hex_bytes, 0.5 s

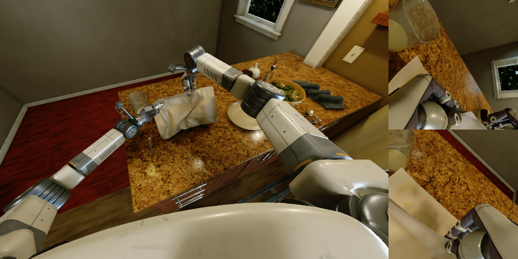R -33 464 603, 10 97 -22, -41 25 88, 0, tips 15 43 124, 23 51 126, 4 48 127, -13 47 121, -28 49 109. L -179 476 531, 86 -10 49, 39 -48 -78, 0, tips 13 -41 125, 20 -51 126, 5 -49 126, -12 -47 122, -28 -90 109. Base. Head -9 53. Camera 1595, 0 80 60, 100 0 0

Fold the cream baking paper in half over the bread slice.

800800800800800800FFD8008008008008008008008008008008008008008008008087E27E07D98107E1FFF800800800800800800800800800800800800800800800800800800800800
